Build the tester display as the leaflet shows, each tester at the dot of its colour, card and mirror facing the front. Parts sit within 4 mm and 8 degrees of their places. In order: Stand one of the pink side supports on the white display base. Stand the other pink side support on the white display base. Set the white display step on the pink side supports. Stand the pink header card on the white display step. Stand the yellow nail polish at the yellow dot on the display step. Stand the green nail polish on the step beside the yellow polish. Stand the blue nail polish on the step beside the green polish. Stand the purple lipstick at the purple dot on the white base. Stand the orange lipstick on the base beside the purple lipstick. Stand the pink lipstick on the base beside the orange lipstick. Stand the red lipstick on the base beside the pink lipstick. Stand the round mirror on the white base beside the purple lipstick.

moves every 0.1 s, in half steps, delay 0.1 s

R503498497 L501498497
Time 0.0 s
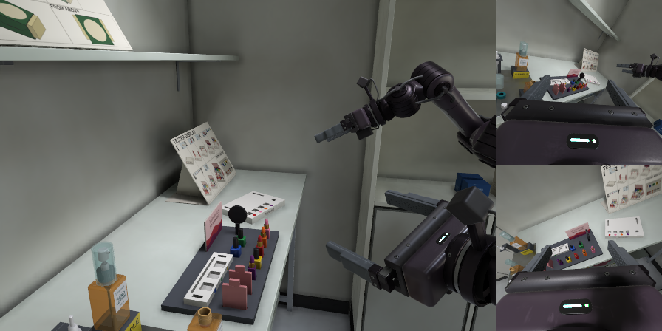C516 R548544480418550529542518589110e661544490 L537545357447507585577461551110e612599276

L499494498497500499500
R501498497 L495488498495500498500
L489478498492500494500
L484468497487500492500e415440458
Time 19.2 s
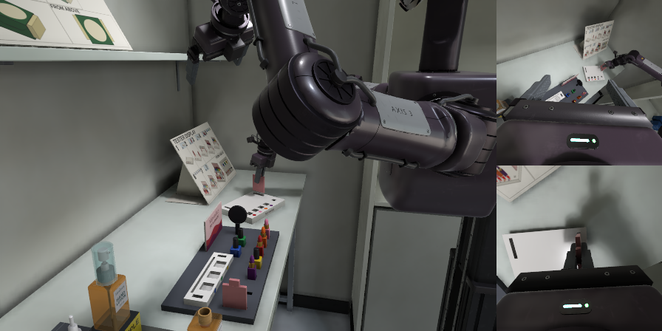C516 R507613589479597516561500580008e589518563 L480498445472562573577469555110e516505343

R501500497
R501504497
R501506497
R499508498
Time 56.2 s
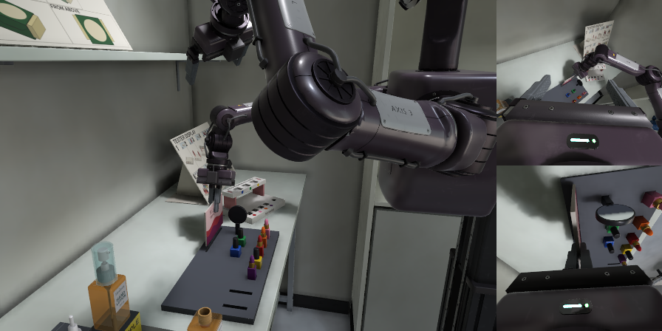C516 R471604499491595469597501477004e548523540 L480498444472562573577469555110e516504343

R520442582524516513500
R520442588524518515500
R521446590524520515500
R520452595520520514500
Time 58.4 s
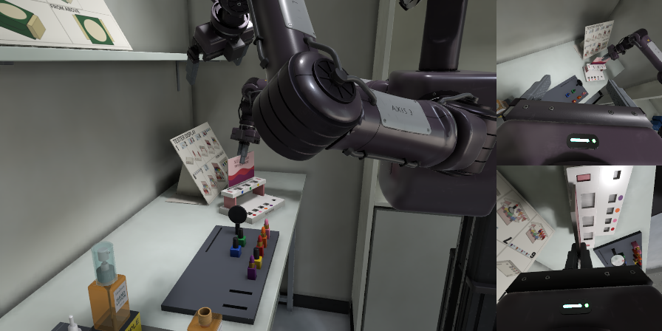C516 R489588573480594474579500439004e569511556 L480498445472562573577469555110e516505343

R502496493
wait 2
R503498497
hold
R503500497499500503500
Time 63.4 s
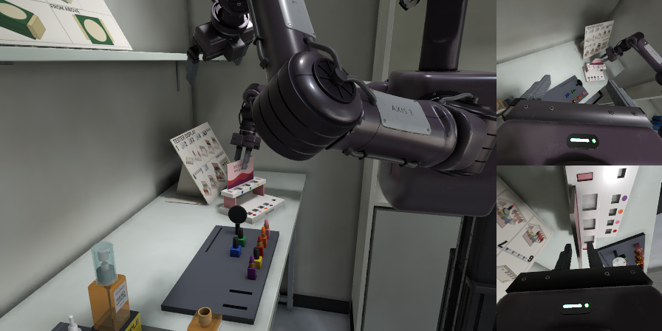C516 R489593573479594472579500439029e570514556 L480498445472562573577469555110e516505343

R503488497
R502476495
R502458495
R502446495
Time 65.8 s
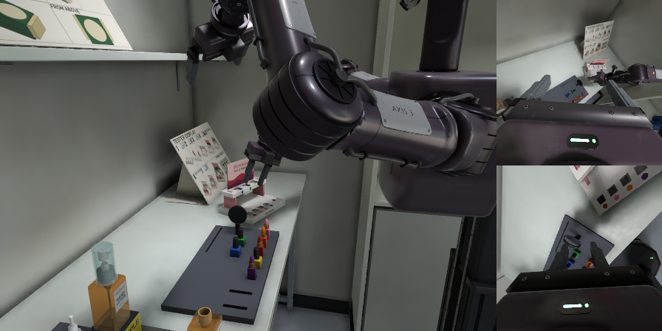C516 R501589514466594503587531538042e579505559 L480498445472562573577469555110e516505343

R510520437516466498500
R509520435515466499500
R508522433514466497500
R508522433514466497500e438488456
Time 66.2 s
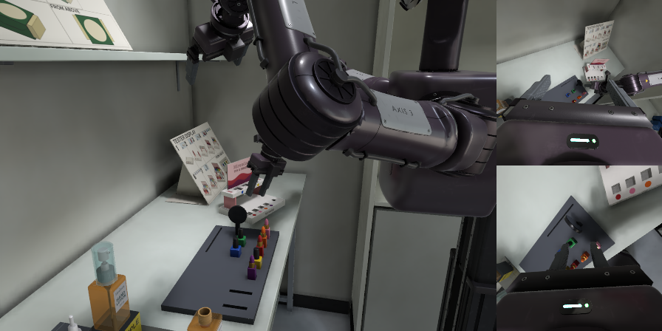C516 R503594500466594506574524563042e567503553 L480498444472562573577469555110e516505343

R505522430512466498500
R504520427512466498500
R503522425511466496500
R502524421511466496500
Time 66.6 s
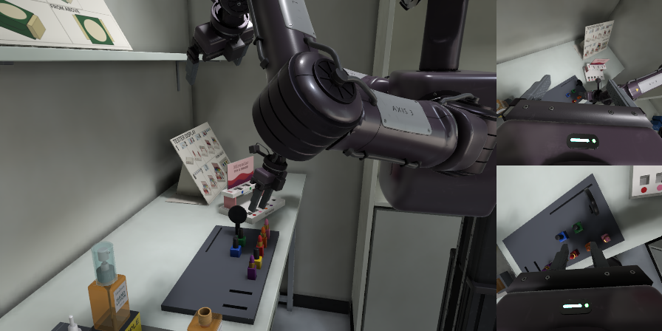C516 R504599485466594506556515582042e554502542 L480498444472562573577469555110e516505343

R499526420511466496500
R499530420514468497500e441512417
R497532431512472498500e453510421
R498534446508478499500
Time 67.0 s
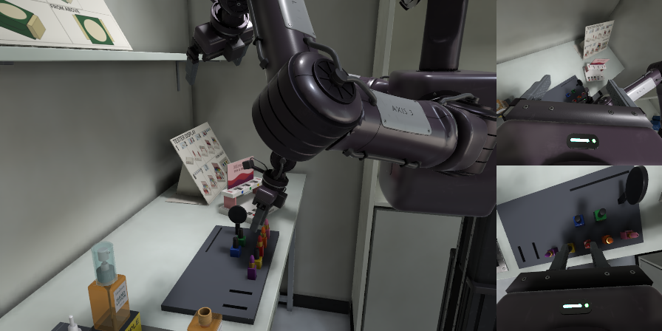C516 R503605467467594507533505594042e540504525 L480498444472562573577469555110e516504343

R500530468504486501500
R502520487503492501500
R504510499
R503502503500500500500
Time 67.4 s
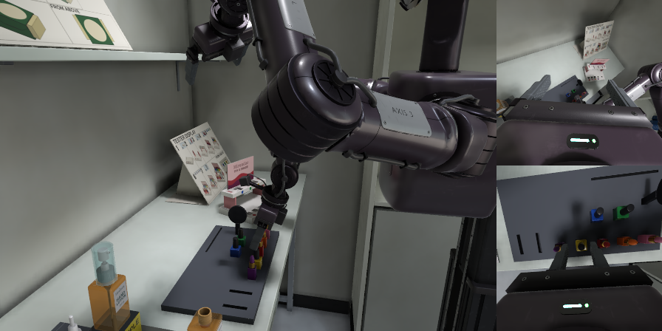C516 R503611459467594508522500598042e535507516 L480498444472562573577469555110e516505343

hold
hold
hold
hold
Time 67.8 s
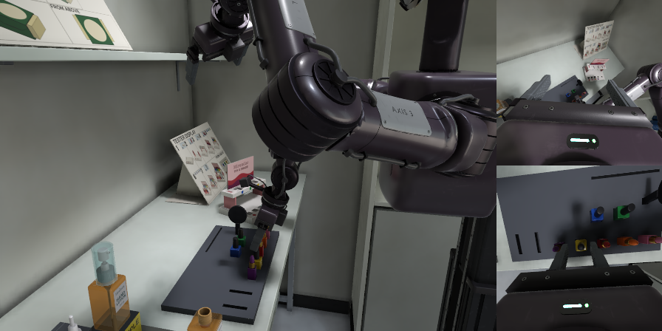C516 R503612459467594508522500598042e535507515 L480498444472562573577469555110e516505343

hold
R502500506
hold
hold
R503506503
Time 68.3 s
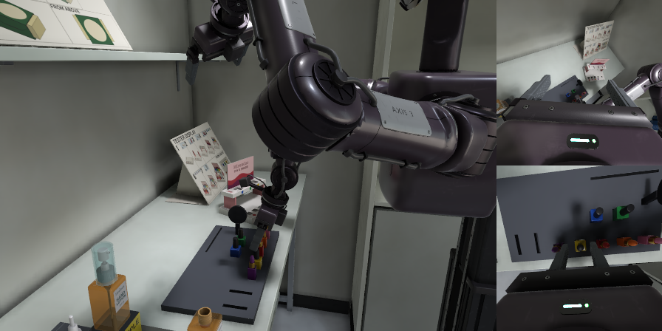C516 R503612460467594508522500598042e535507516 L480498444472562573577469555110e516505343

R504518505498498501500
R503534503
R503546501
R503546501
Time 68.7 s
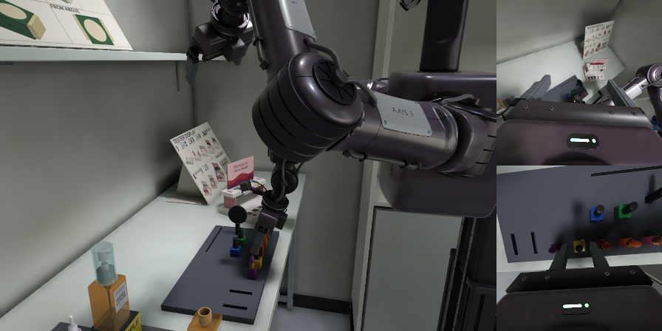C516 R503616460467594507521500598042e535510516 L480498444472562573577469555110e516505343

R503540501
R502528499
R503520501
hold
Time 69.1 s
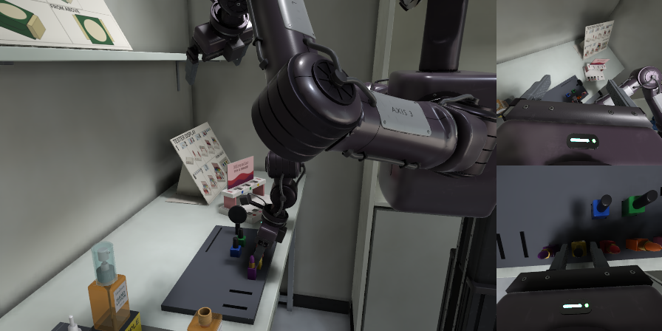C516 R503625460467594507521500598042e533516515 L480498444472562573577469555110e516505343

hold
hold
R503500501500500500479
hold
hold
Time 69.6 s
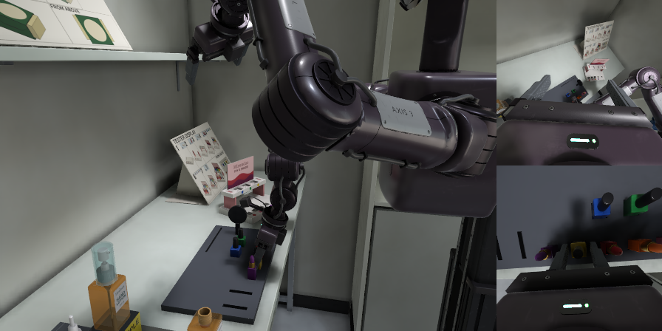C516 R503627460467594507521500598042e533516515 L480498444472562573577469555110e516505343

hold
hold
R503498501
hold
R503498501501500502493
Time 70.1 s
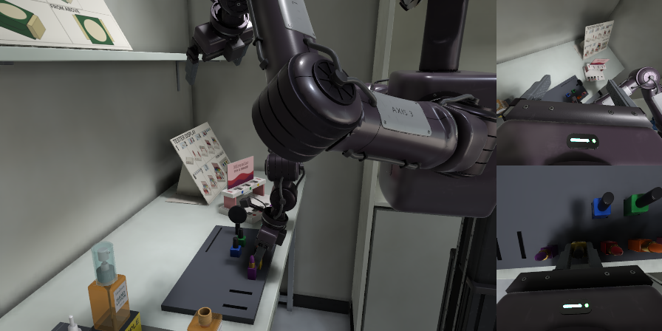C516 R503627460467594507521500598027e533516515 L480498444472562573577469555110e516505343

R503498501501500502504
R503498501500500500500
hold
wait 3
R503490501
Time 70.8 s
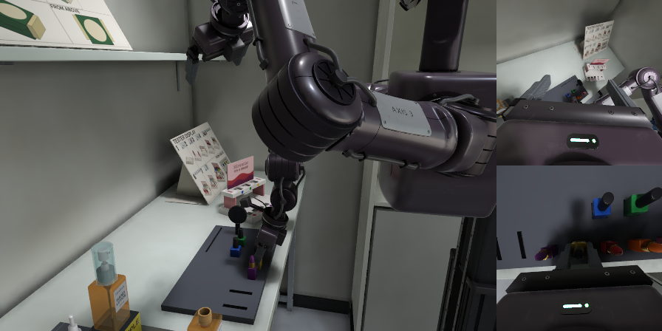C516 R503627460467594507521500598027e533516515 L480498444472562573577469555110e516505343

R503480501
R503468501
R501458502e503472503
R501440508500502500500e510456511
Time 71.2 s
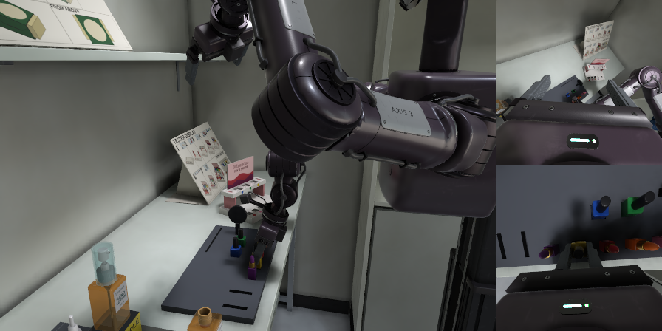C516 R503623460467594507521500598027e534514515 L480498444472562573577469555110e516505343

R502424516498504501500
R502416535496506499500
R500416555496508499500
R499432577496510499500
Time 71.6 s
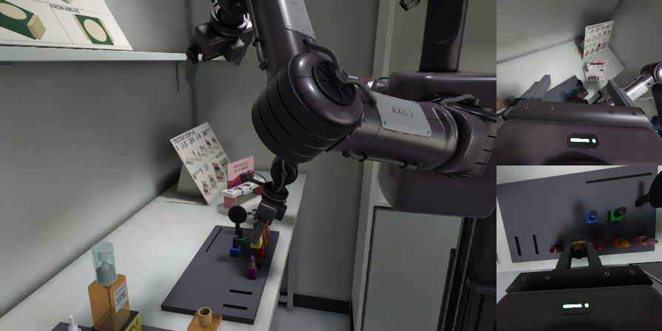C516 R502607464466594506523502597027e538504522 L480498444472562573577469555110e516505343

R498450592494510500500
R499466600492510501500e577490587
R500480604492512501500e578502579
R503490605494512500500e579510570
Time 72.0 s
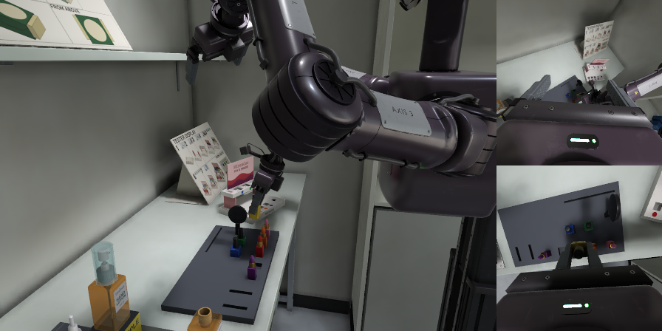C516 R502596483467594504531507595027e553498540 L480498444472562573577469555110e516505343

R503494607496512499500
R503494607498514501500
R505496606500514500500
R508498607504514499500e558532533
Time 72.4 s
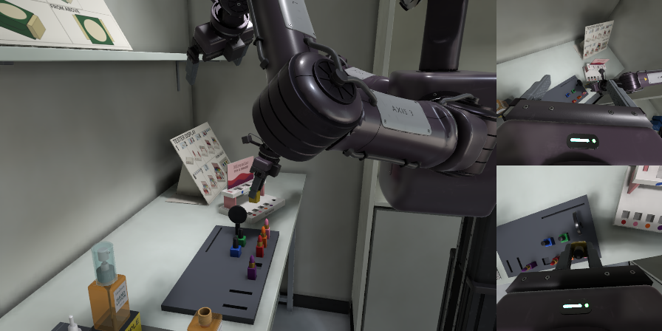C516 R502594506467594504540510591027e572502555 L480498444472562573577469555110e516505343

R508498607506514498500
R508500607508514497500
R506502608508514497500
R503504607508514497500
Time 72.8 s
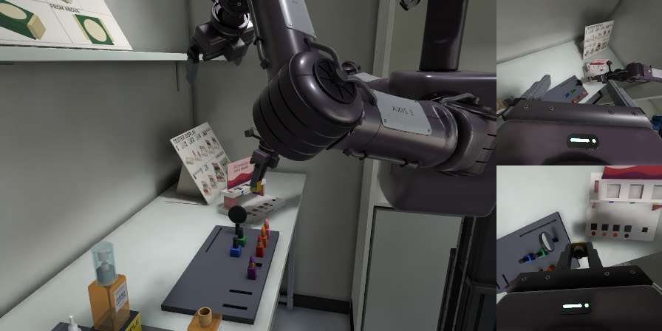C516 R503594530469595510549507587027e585507561 L480498445472562573577469555110e516505343

R502506608508514499500
R502506608508512499500
R501508606506510500500
R500510602504508501500
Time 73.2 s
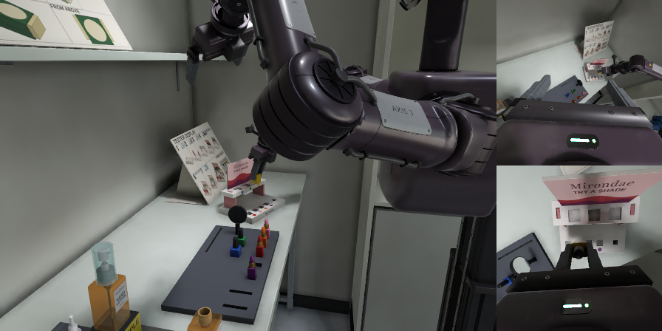C516 R504596554472594518557502582027e591511563 L480498445472562573577469555110e516505343

R498512596504506501500
R498516579
R500518559e492516501
R499516534
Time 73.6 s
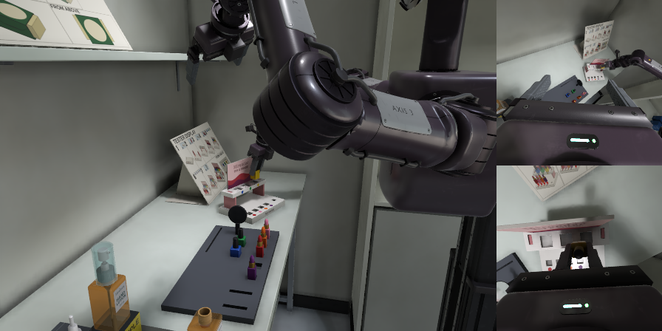C516 R503600575473594521561500579027e593513564 L480498445472562573577469555110e516505343

R501514510
R501508497
hold
R501496497
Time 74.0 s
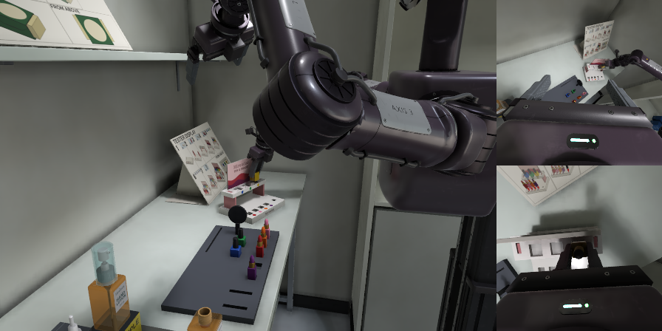C516 R503603580473594521561500579027e593515564 L480498445472562573577469555110e516505343

hold
R501498497
R501502496
R499504496498500501500
R499506496
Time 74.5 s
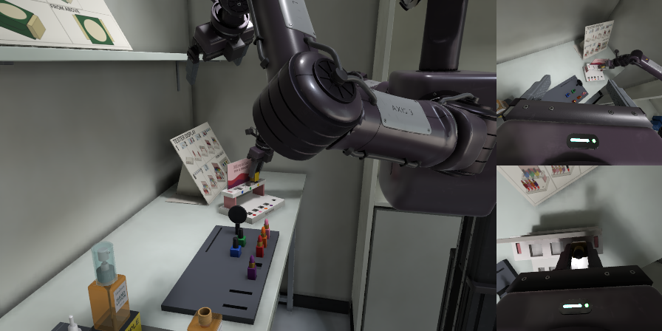C516 R502603580473594521561500579027e592515564 L480498445472562573577469556110e516505343

R501506496
R501506497
R502506499
R504506499
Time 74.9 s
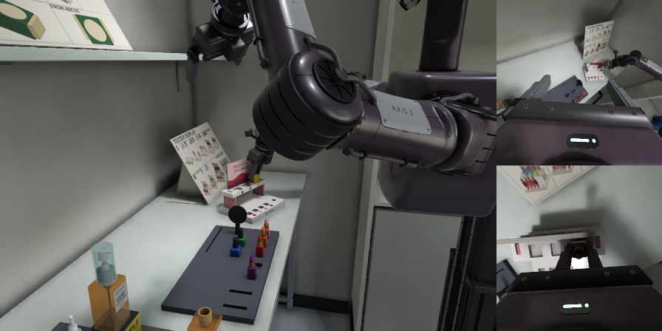C516 R502605580473594520561500579027e592516564 L480498445472562573577469555110e516505343

R503506497
hold
hold
R501498497
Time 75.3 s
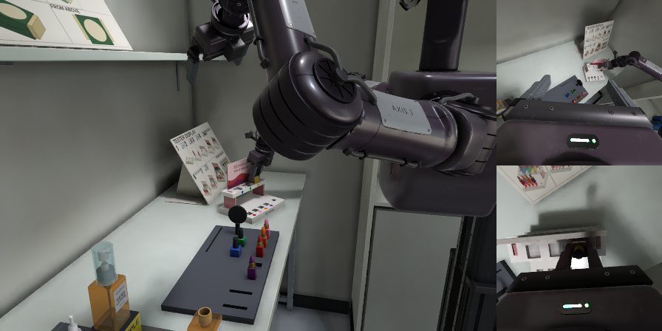C516 R502607580473594520561500579027e591516564 L480498445472562573577469555110e516505343

hold
R501498496
R500498494
hold
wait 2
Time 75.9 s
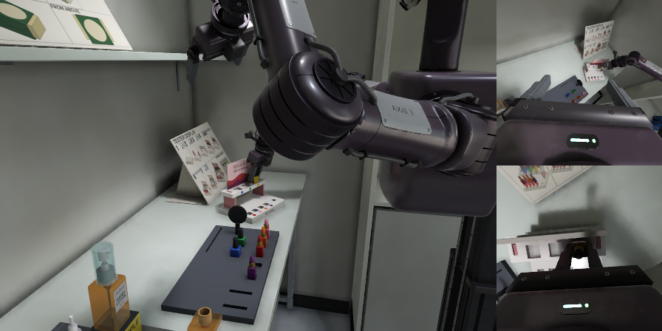C516 R502607580473594520561500579027e591516564 L480498445472562573577469555110e516505343

R503498497500500500511
hold
hold
hold
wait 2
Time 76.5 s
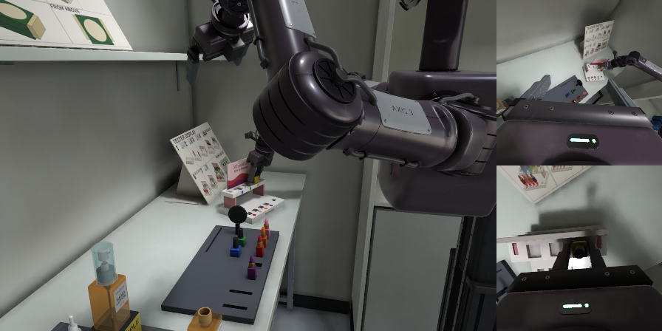C516 R502607579473594520561500579038e591516564 L480498445472562573577469555110e516505343

hold
hold
hold
R502488499
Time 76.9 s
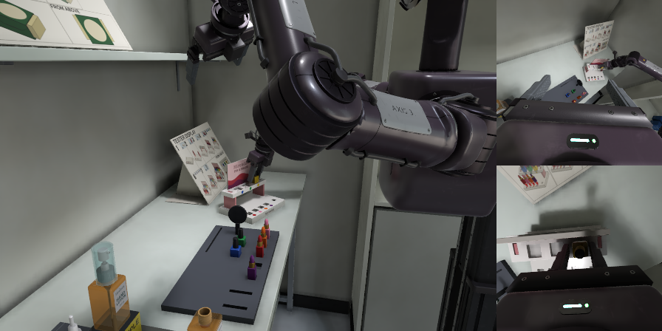C516 R502607579473594520561500579038e591516564 L480498445472562573577469555110e516505343

R501476497
R501456497
R501442497
R502442495
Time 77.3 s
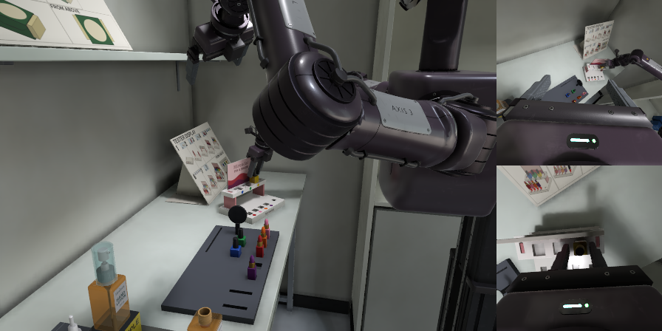C516 R502600580473594520561500579038e592515564 L480498445472562573577469555110e516505343

R502452489500500500504
R500458468
R499464448500498500500
R498470420497492499500
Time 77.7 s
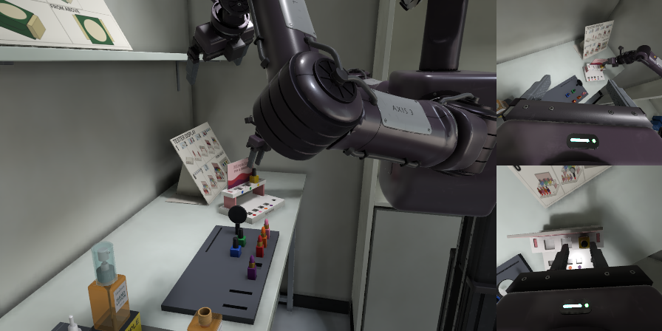C516 R502591575473594520561501579042e594513564 L480498445472562573577469555110e516505343

R497476401496490499500e479484495
R494488392494486500500e475486494
R493498388492484501500e475488494
R493510388492484501500
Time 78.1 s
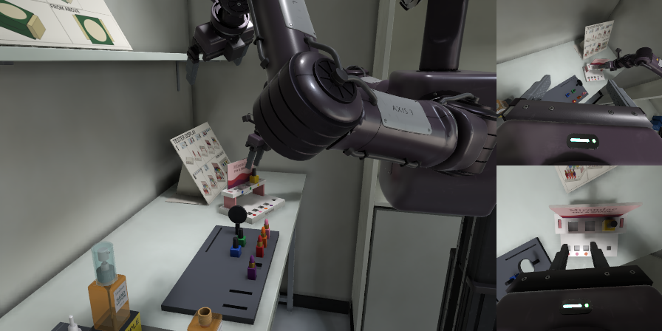C516 R500587554471595514553504584042e592511563 L480498445472562573577469555110e516505343

R491518391492482503500
R491524391494482502500
R490524391498482501500
R488524392501482502500
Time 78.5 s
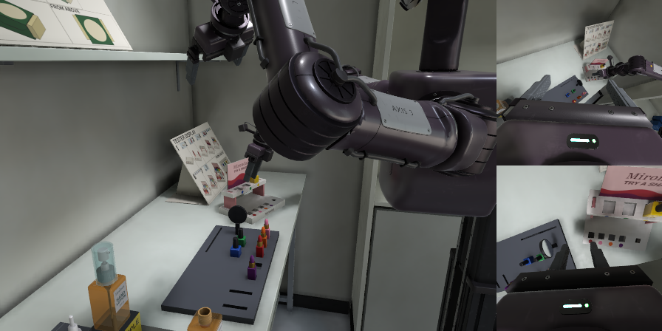C516 R498591530469595506542508590042e584510561 L480498445472562573577469555110e516505343

R486524395504484501500e423490468
R485524395506486500500e413486456
R485524397509486501500
R485532403508486499500
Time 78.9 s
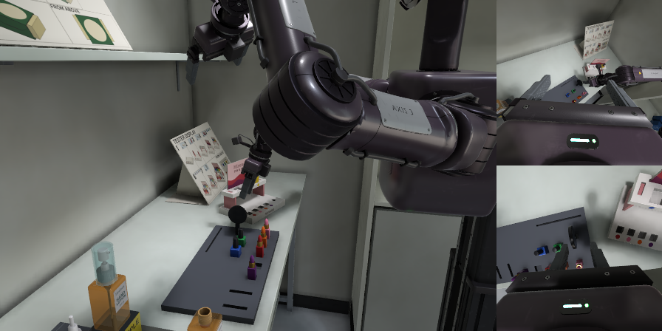C516 R494597507468595506531504595042e568508555 L480498445472562573577469556110e516504343

R487538414506488500500
R491546438504490501500
R496550463503494501500
R498540484501496502500
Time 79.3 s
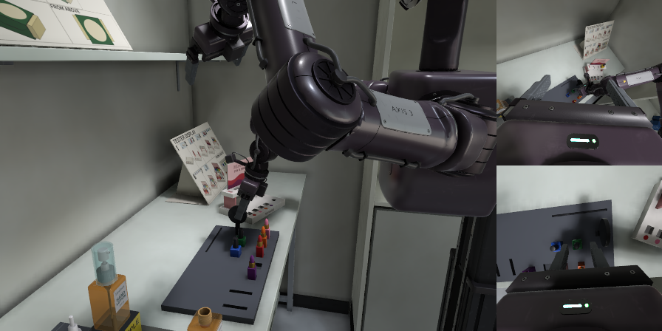C516 R491606490468594508523500597042e552511543 L480498444472562573577469555110e516504343

R501526496
R502512499
hold
hold
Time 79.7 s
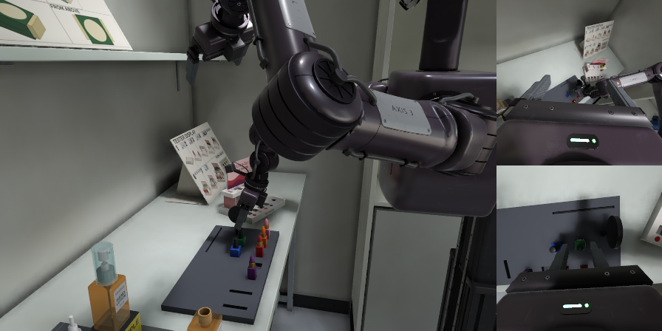C516 R491612489467594508522500598042e549515541 L480498444472562573577469555110e516504343

hold
hold
R503498501
R503498503
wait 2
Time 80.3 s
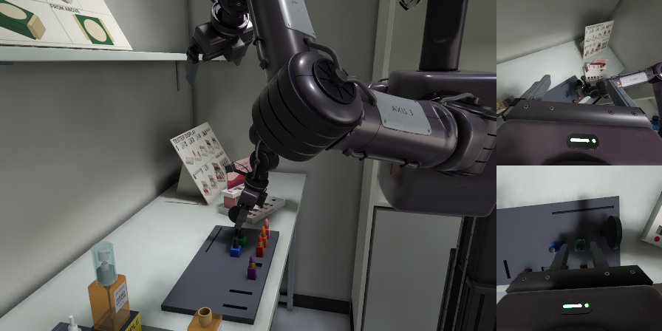C516 R491612489467594508522500598042e550515541 L480498444472562573577469555110e516505343

hold
R502506499500498500500
R502516499
R502534499e493512492
R502546499
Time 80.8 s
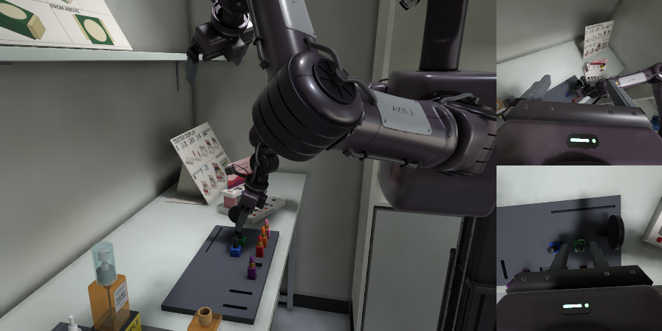C516 R491614489467594507521500598042e550516541 L480498444472562573577469555110e516505343

R503548501
R503544501
R502532499
R502520499
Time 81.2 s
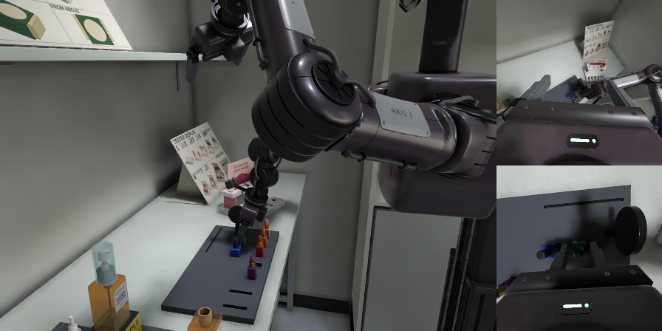C516 R491625489467594507521500598042e548520539 L480498444472562573577469555110e516505343

hold
hold
hold
R503500501498500501479
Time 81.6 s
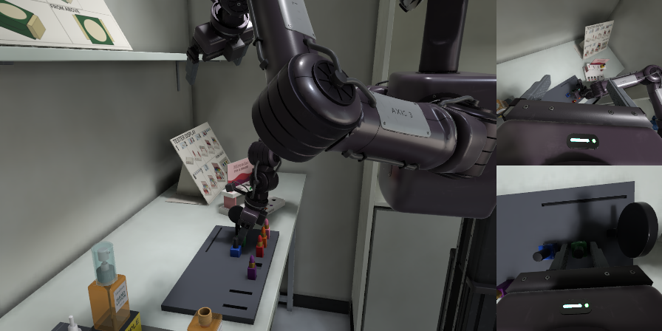C516 R491627489467594507521500598042e547522539 L480498444472562573577469555110e516505343

hold
hold
R502498499
hold
